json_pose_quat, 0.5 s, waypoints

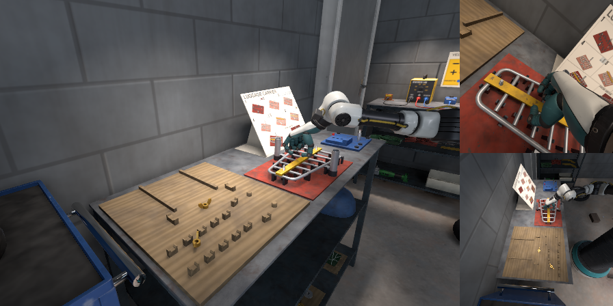R 484 -577 65, 4 10 -99, 87 -50 -2, 19, tips 17 23 106, 17 70 108, 7 44 74, -10 40 66, -21 39 59. Base. Camera 557 259 393, 20 -91 -36, -98 -20 -2
{"arm": {"position": [0.484, -0.577, 0.065], "rotation": [0.034, -0.864, -0.500, -0.042], "gripper": 0.019, "thumb": [0.017, 0.023, 0.106], "index": [0.017, 0.070, 0.108], "middle": [0.007, 0.044, 0.074], "ring": [-0.010, 0.040, 0.066], "little": [-0.021, 0.039, 0.059]}, "base": [0.000, 0.000, 0.000]}

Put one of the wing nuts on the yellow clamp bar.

{"arm": {"rotation": [0.029, -0.864, -0.501, -0.041], "index": [0.017, 0.071, 0.108], "middle": [0.007, 0.044, 0.073], "little": [-0.021, 0.040, 0.059]}, "base": [0.095, -0.008, 0.050]}
